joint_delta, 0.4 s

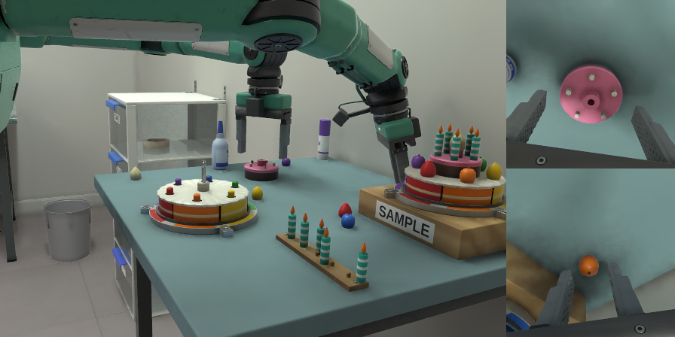R joints 91 10 -110 50 -91 69 -115, 821 -119 34, 25 -11 -96, 39 92 0, 37. L joints 88 27 -95 93 88 -85 -75, 611 88 60, 0 0 -100, 64 -77 0, 91. Torso joints 559. Camera 248 -854 260, 33 91 -23, 94 -34 3

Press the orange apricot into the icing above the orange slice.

R487500496498491483505463
